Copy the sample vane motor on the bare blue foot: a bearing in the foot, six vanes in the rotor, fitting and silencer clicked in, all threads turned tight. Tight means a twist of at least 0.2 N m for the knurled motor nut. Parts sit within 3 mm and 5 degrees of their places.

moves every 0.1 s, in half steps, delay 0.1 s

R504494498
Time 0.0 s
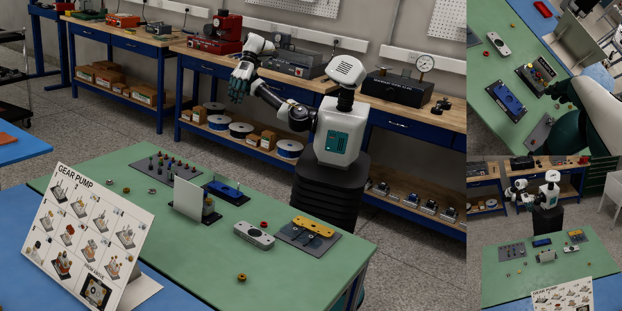C526 R525641678500600500465500406096t515488623i521606624m504606625r487607622l472604602e532645762

E506509
E519530
E532552
E537560
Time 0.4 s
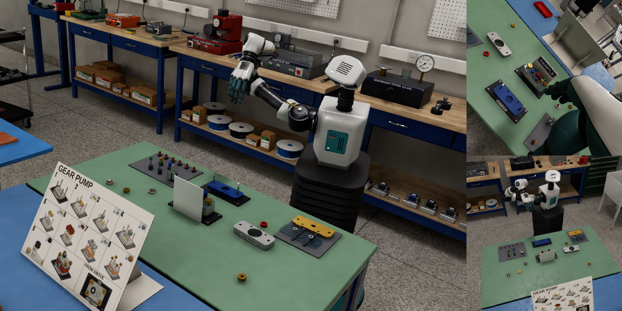C526 R525641678500600500465500406096t515488623i521606624m504606625r487607622l472604602e532644762

E528546
hold
hold
hold
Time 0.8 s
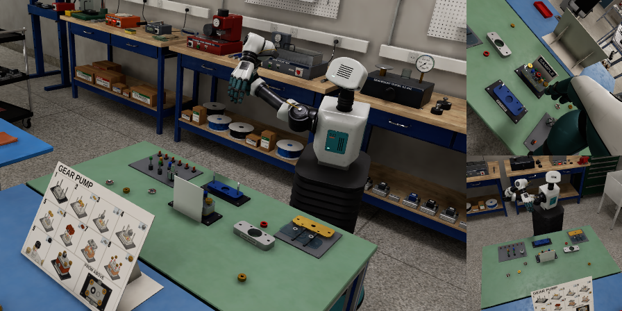C526 R525641678500600500465500406096t515488623i521606624m504606625r487607622l472604602e532644762

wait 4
Rr500499500
Ri501500500m501500500r500482501l500495503
Ri502500500r501452490l503467506
Rm502500500r502437461l507440489
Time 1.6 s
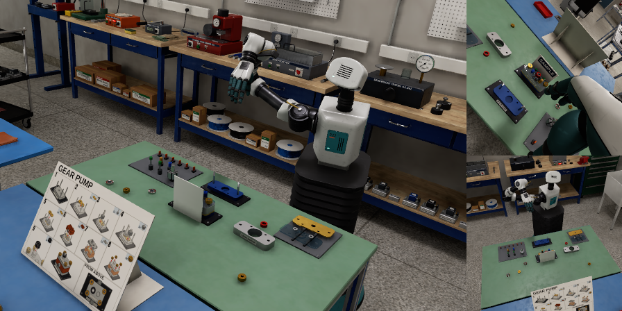C526 R525641678500600500465500406096t515488623i522605624m504606625r487596623l472601604e532644762

Rr502455449l507442460
Ri501500500r502481459l502469454
Rr501497482l500494469
Rr500500496l501501489
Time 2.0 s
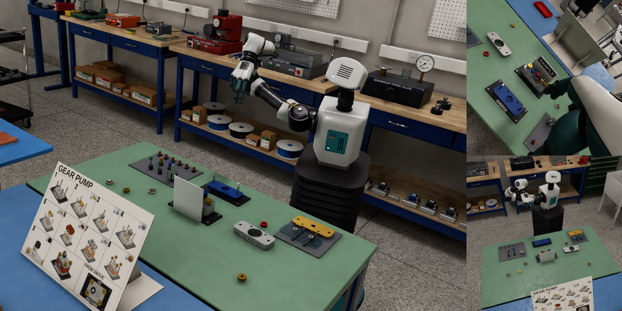C526 R525641678500600500465500406096t515488623i523605624m506606625r490540572l478538567e532644762

Rr500500495l501500496
R503490500r500501496e490504495
R504482502e492496497
R504470502e492484500
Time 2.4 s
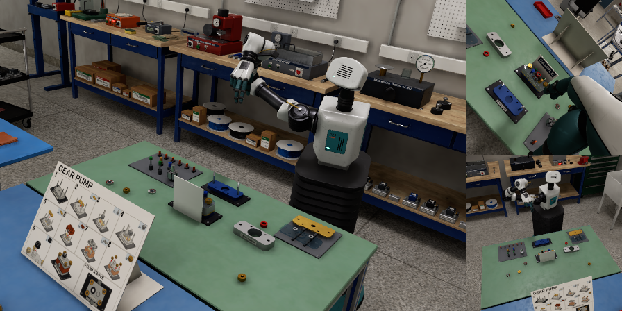C526 R525640679500600500465500406096t515488623i524605624m506606625r490540567l479539560e532644762

R506460500499500501500e493470501
R506450500e500454506
R506442500e513434515
R504434499e529414523
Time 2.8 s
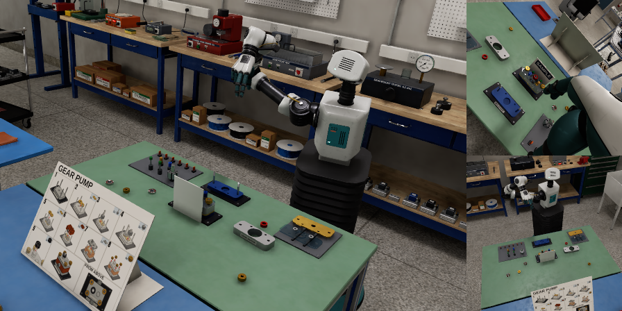C526 R525633679500600500465499406096t515488623i524605624m506606625r490540566l479539560e533637764

R504436499e520422517
R503444497e501442507
R503450497e490458501
R502450496e491454502
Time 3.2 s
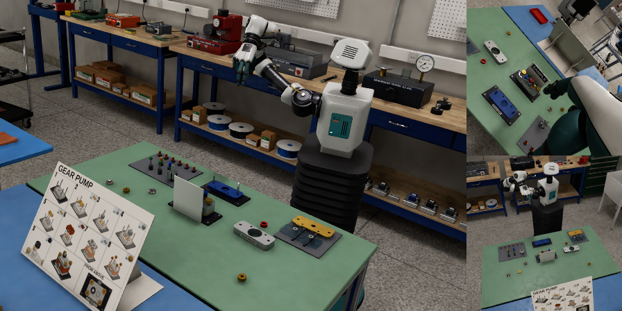C526 R526622680500600500465500406096t515488623i524605624m506606625r490540566l479539560e538621768

R502450496e496450504
R504450496e497452503
R504448496e498450504
R504446496e501446504
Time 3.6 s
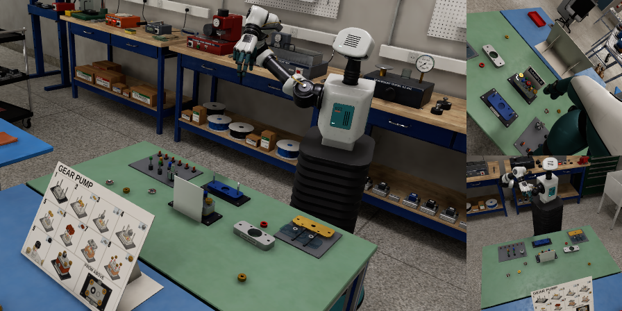C526 R526613680500600500465500406096t515488623i524605624m506606625r490540566l479539560e539610770

R502448496e496452501
R502450496e496452501
R502452496e496454501
R502452496e497454503
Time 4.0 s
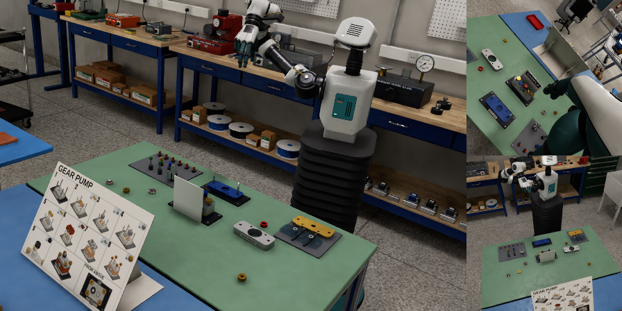C526 R525604679500600500465499406096t515488623i524605624m506606625r490540566l479539560e541598771

R503454494e493458501
R503454494e490462498
R503452494e492458500
R503452494e493456498
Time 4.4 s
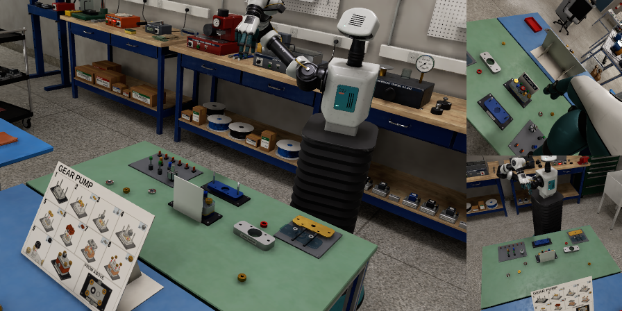C526 R526596679500600500465499406096t515488623i524605624m506606625r490540566l479539560e542588772

R502452493e494454500
R503452494e493458498
R502454496e487464498
R502454496e490464498
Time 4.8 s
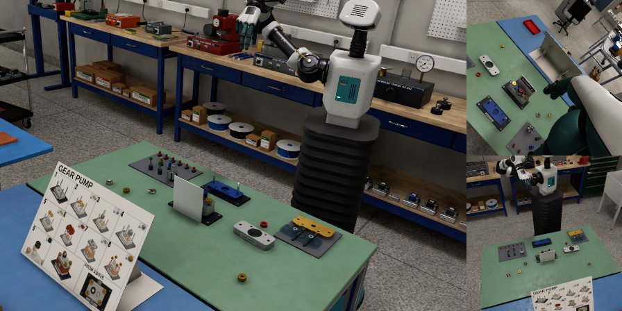C526 R526587679500600500465500406096t515488623i524605624m506606625r490540566l479539560e543578772

R500458494e486468497
R502458493e489466497
R503458494501500499500e487466495
R503460494e482472495
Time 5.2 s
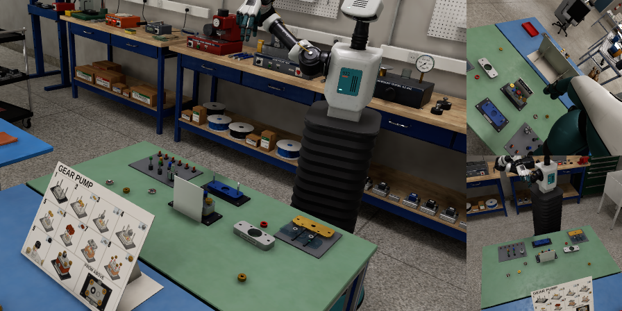C526 R525580679500600500465499406096t515488623i524605624m506606625r490540566l479539560e542570772

R503464494e468490491
R502474493e468502491
R500484494e479504492
Re492506497
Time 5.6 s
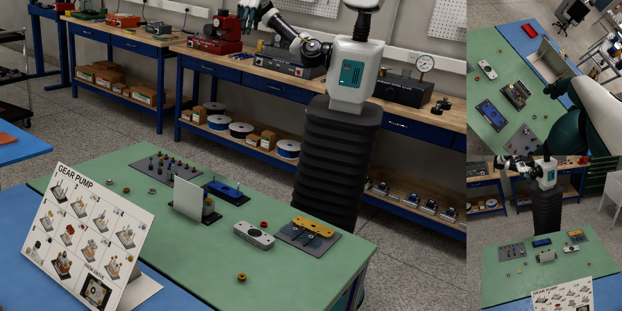C526 R525574679500600500465500406096t515488623i524605624m506606625r490540566l479539560e539565772

hold
R504494496
hold
hold
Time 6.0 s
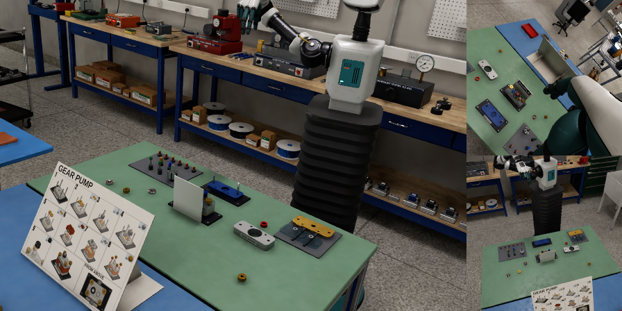C526 R525574679500600500465500406096t515488623i524605624m506606625r490540566l479539560e539564772

B500499501
B502494504
B506484509
B511473516
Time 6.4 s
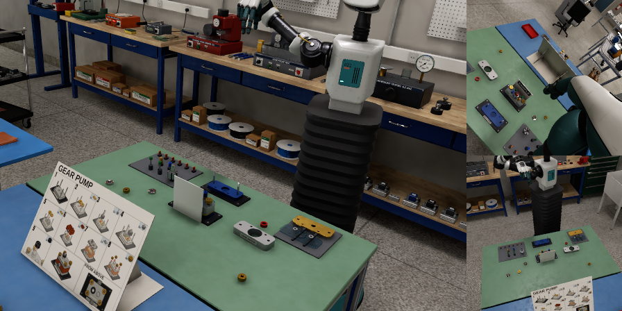C526 R525573678500600500466500406096t515488623i524605624m506606625r490540566l479539560e538564771

B515462522
B519454527
B521448530
B522445532
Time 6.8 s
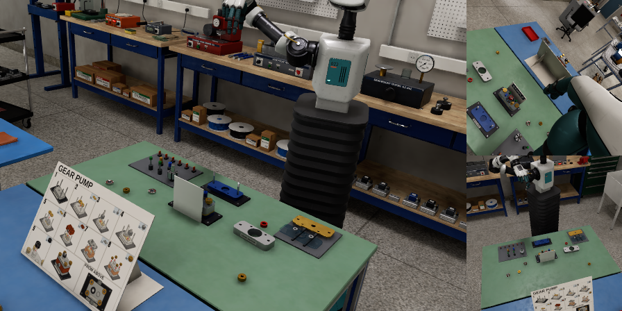C526 R509574670500600500472500404096t515488623i524605624m506606625r490540566l479539560e519564764

B522445533
B522447532
B520451529
B518456526
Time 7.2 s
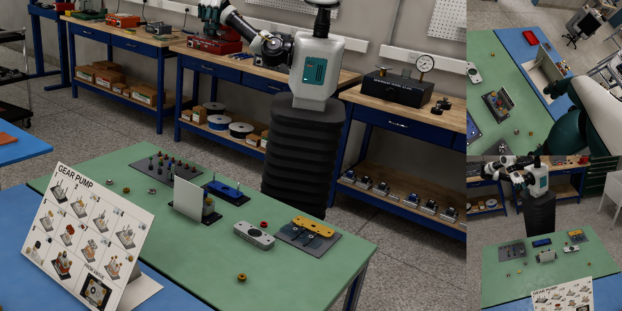C526 R489574657500600500481500402096t515488623i524605624m506606625r490540566l479539560e492564752

B514465521
B510474515
B505486508
hold
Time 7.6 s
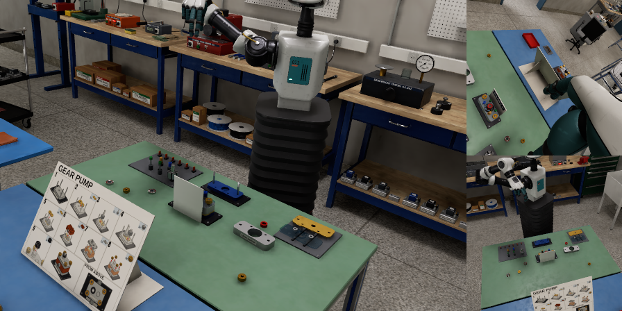C526 R477575647501600500487501401096t515488623i524605624m506606625r490540566l479539560e474563743

hold
hold
hold
R492496493500500500500
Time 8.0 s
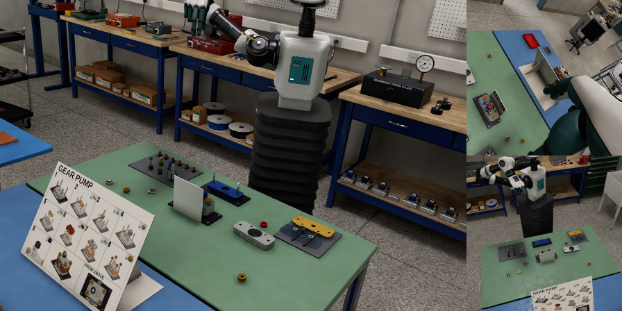C526 R479573648500600500487500401096t515488623i524605624m506606625r490540566l479539560e472562742

hold
R500498496
hold
hold
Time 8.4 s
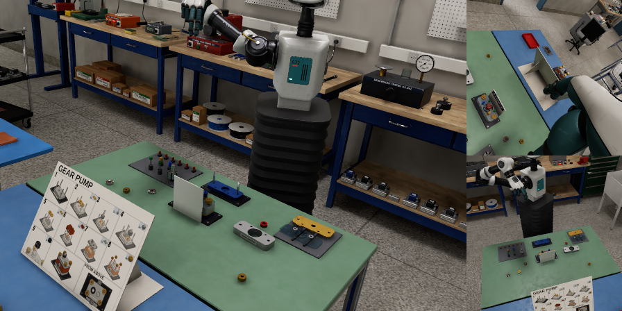C526 R477574648500600500487500401096t515488623i524605624m506606625r490540566l479539560e471563742

hold
hold
R500496493
R497500486
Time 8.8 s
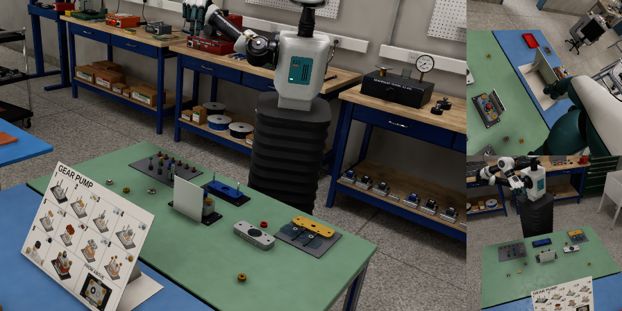C526 R478574648500600500487500401096t515488623i524605624m506606625r490540566l479539560e472564742

R492506474
R485512458497498499500
R478520441496498500500
R469534426495498499500
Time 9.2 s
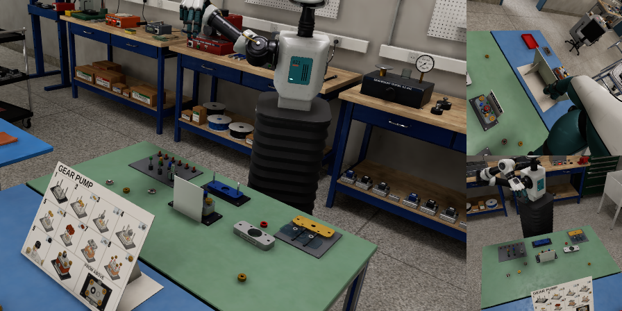C526 R475576643500600499487499401096t515488623i524605624m506606625r490540566l479539560e470564739

R462548413495498499500
R457562405494498497500
R451578399493500500500
R449596398493502500500
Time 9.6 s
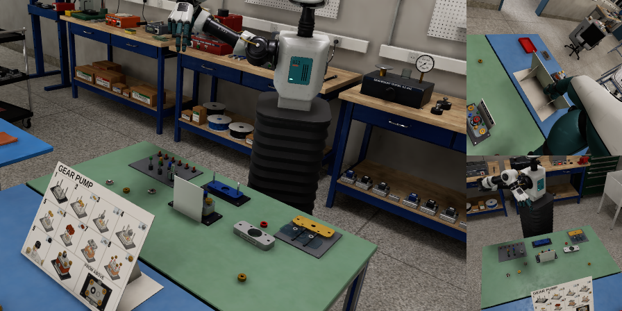C526 R467586627502600496489496401096t515488623i524605624m506606625r490540566l479539560e462571728

R449618402495502499500
R449636411496504498500
R451652422497506499500
R454666436497508499500e491622457
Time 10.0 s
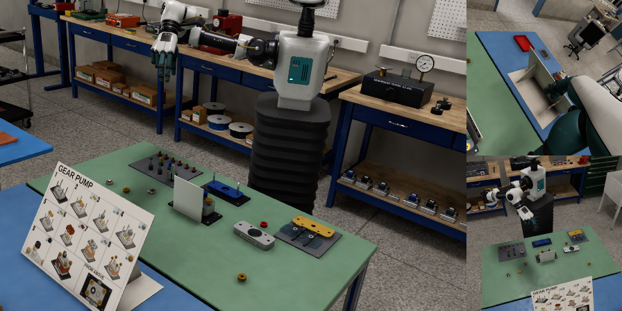C526 R457610610504600493487494401096t515488623i524605624m506606625r490540566l479539560e456588715

R458676455498510501500e501626469
R465682474501510502500e510628481
R471680494505510504500
R478668510505510504500
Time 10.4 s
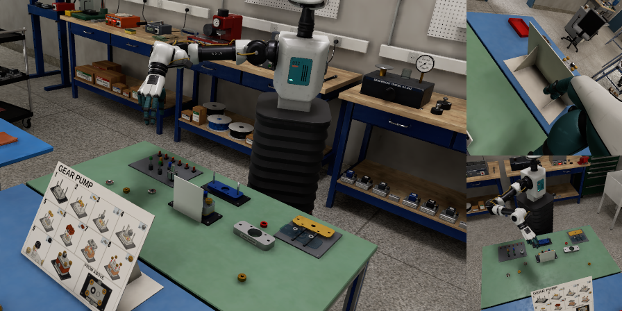C526 R448645602504600493481494402096t515488623i524605624m506606625r490540566l479539560e455610709

R485658522505508504500
R492640530506508503500
R496618532506506503500
R499594531505504504500
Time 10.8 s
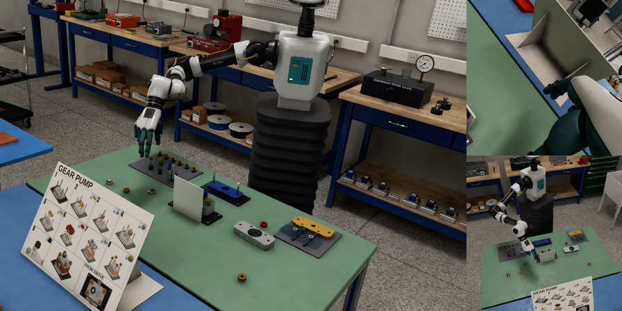C526 R445674606502600497475498403096t515488623i524605624m506606625r490540566l479539560e460628711

R500568525505502504500
R503540517504502502500
R502516508
hold
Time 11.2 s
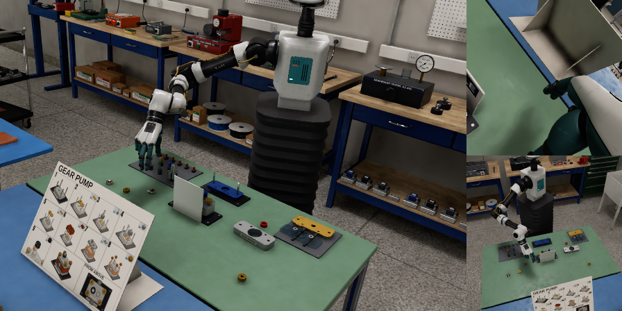C526 R445687611500600500474500404096t515488623i524605624m506606625r490540566l479539560e463636714

R503498501
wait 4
R503494498
R503492498
hold
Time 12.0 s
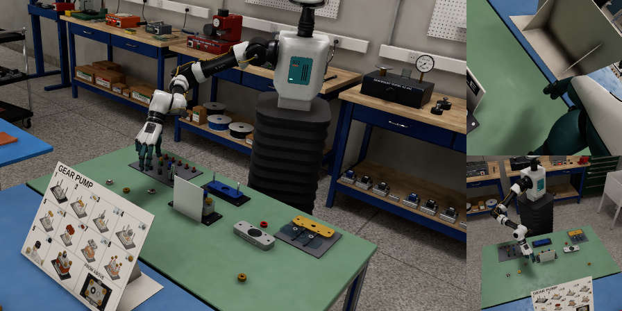C526 R445687611500600500474500404096t515488623i524605624m506606625r490540566l479539560e463636715

hold
hold
R483488491t500509501i500488501m500491500
R460480482t500512501i500485501m500488500
R430480487t500513501i500487500m500488500
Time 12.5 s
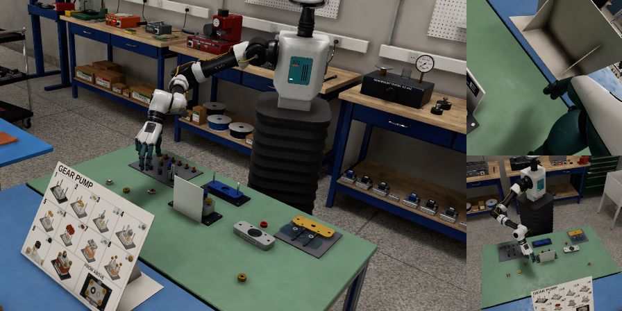C526 R444686611500600500474500404096t515489624i524603625m506605625r490540566l479539560e463636714

R409488506t500512500i500489500m500488500
R392500532t500513500i500488500m500488500
R384512550t500512500i500488500m500488500
R390530565t500512500i500494500m500488500
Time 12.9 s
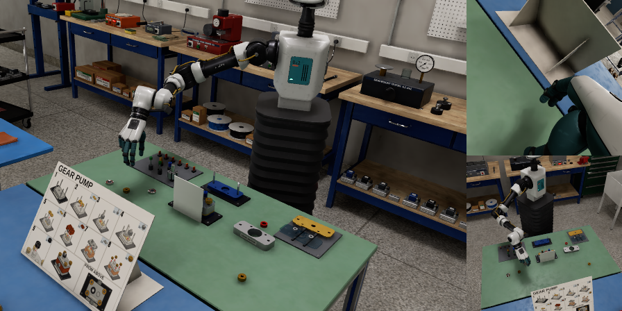C526 R428685611501600500474500403065t515506624i524585626m506588625r490540566l479539560e462634710

R400546571499500503500t500504500i500495500m500495500
R415564576t500503500m500495500
R428576576t500503500m500497500
R448588571t500506499i500497499m500495499r500500499l500500499
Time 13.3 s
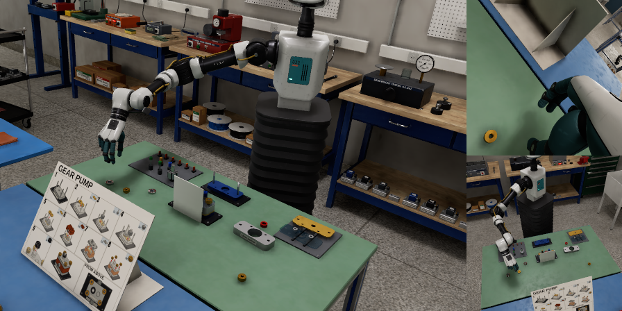C526 R407693624500600500474500403047t515515624i524576625m506578625r490540566l479539560e460630711

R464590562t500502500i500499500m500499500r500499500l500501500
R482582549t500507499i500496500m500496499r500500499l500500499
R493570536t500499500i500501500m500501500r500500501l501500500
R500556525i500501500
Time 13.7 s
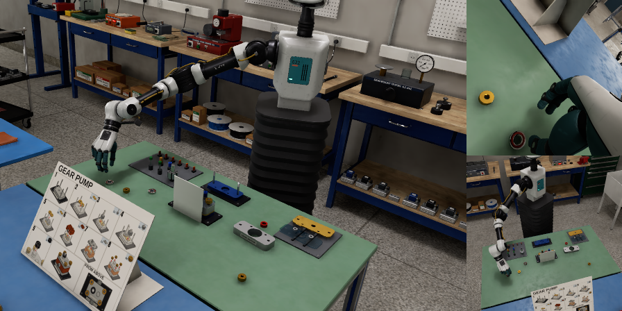C526 R399709635500600500474500403040t515519624i524574625m506574625r490540566l478539559e464637707

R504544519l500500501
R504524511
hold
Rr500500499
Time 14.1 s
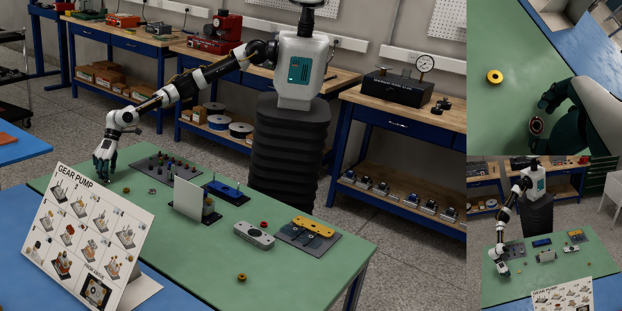C526 R398721640500600500474500403041t515519624i524575625m506575625r490540567l479539560e466642703

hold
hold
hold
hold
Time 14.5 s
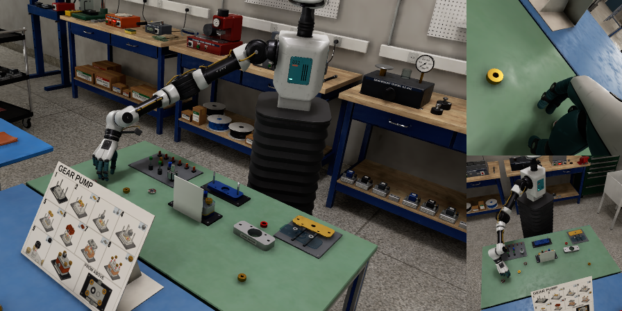C526 R398721640500600500474500403041t515519624i524575625m506575625r490540566l478539560e466642703

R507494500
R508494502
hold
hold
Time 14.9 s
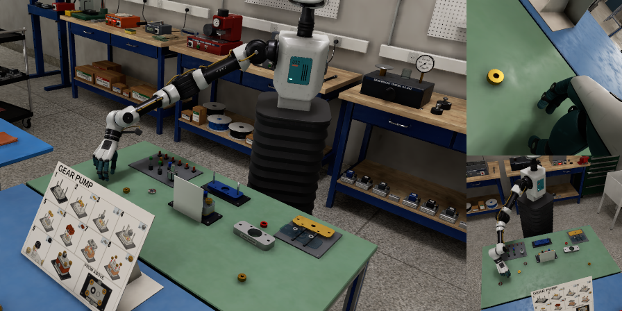C526 R398721640500600500474500403041t515519624i524575625m506575625r490540566l478539560e466642703

hold
hold
B498496503
B493490509
B489482515
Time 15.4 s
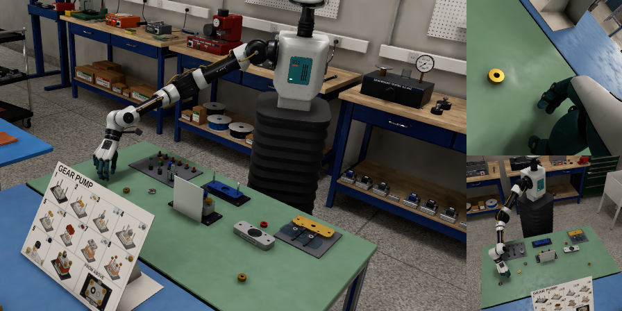C526 R399720640500600500474500403041t515519624i524575625m506575625r490540566l478539560e466642704

B485476519
B483472522
B481471524
B482471524
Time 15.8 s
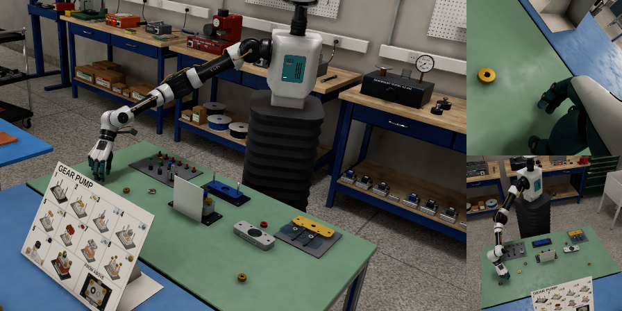C526 R394721637500600500479500402041t515519624i524575625m506575625r490540566l478539560e458642704

B483474522
B486479518
R508492499 B490485513
B495492507
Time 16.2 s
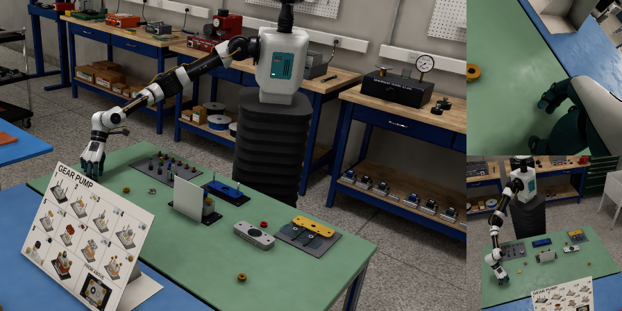C526 R388721634500600500485500401041t515519624i524575625m506575625r490540566l478539560e448642705

hold
hold
hold
hold
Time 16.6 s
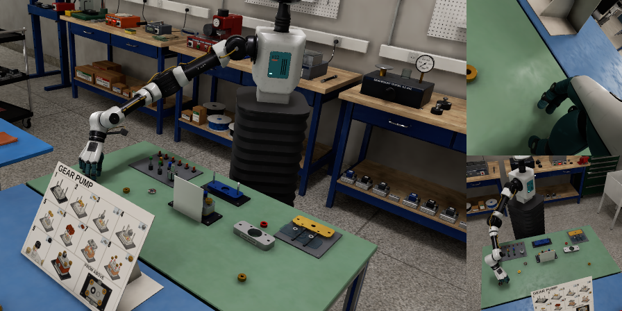C526 R387721633500600500487500401041t515519624i524575625m506575625r490540566l478539560e446642705

hold
R484486509500522500500
R469476515500544500500
R454474519500560500500
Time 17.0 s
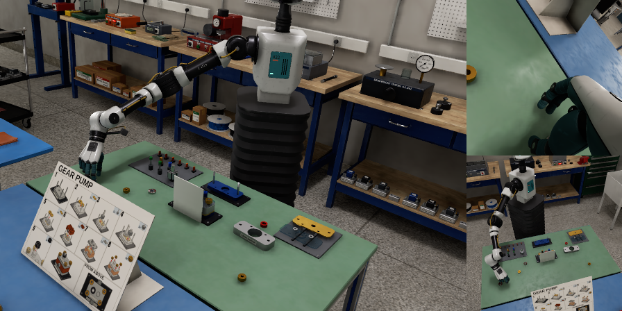C526 R387720633500600500483500401041t515519624i524575625m506575625r490540566l478539560e446642705

R450486521500562500500
R457504516500554500500
R472516511500540500500
R489514505500522500500
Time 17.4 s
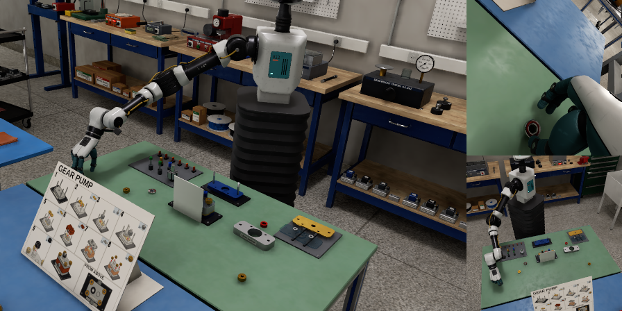C526 R377718637500600500447500415041t515519624i524575625m506575625r490540566l478539560e446643708

hold
R503496503501502502500
hold
hold
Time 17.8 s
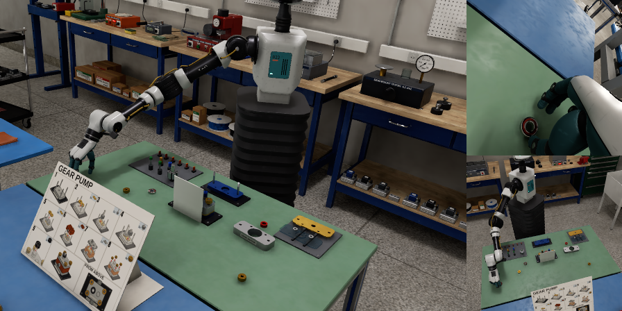C526 R374720637501600500439500421041t515519624i524575625m506575625r490540566l478539560e448645705

hold
R510502503
R514510503
R512514504
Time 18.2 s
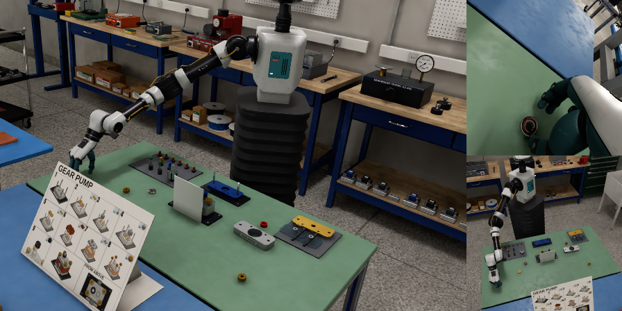C526 R375720637500600500439500421041t515519624i524575625m506575625r490540566l478539560e448645705

R508514503
R504510500
R506508500
R506504500
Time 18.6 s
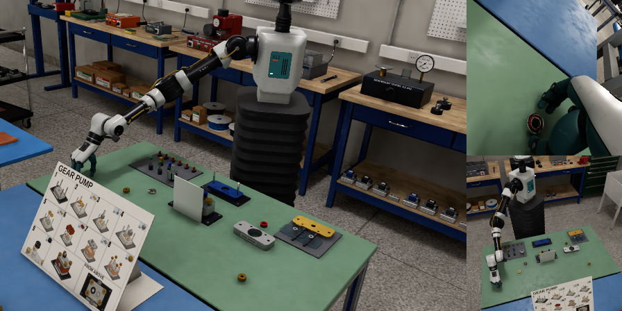C526 R376724637500600500439500421041t515519624i524575625m506575625r490540566l478539560e450647703

hold
hold
hold
R505496502
R503500503
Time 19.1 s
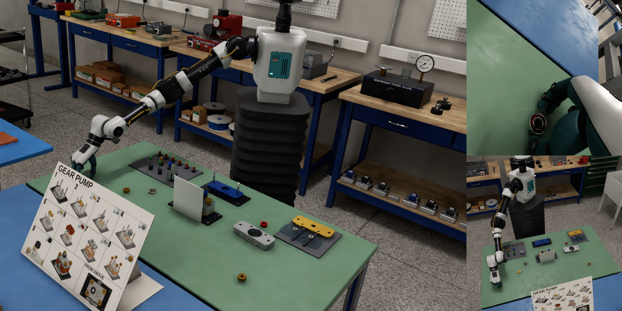C526 R376725637500600500439500421041t515519624i524575625m506575625r490540566l478539560e450647702

R503506503
R505508502
R507506501
hold
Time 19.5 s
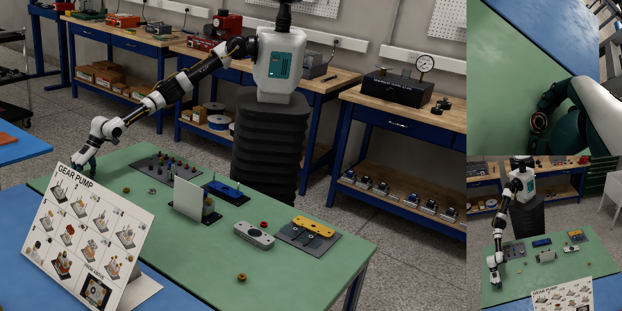C526 R375727637500600500439500421041t515519624i524575625m506575625r490540566l478539560e451647699

R508494503
hold
Rt500500501
Ri500501500
